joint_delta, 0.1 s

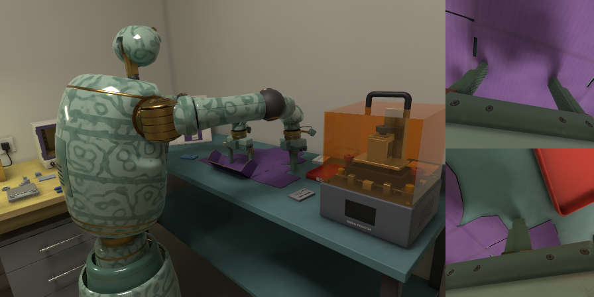R joints 109 21 -115 59 -104 89 -161, 656 -211 24, -2 -8 -100, -17 -98 8, 0. L joints 101 8 -99 78 115 -95 108, 552 1 15, 1 0 -100, 16 -99 0, 107. Torso joints 193. Base. Camera -166 -934 435, 53 80 -28, 82 -57 -7

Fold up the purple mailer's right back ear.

R487498501495496486506501 L496495496494498499498501 B500500500
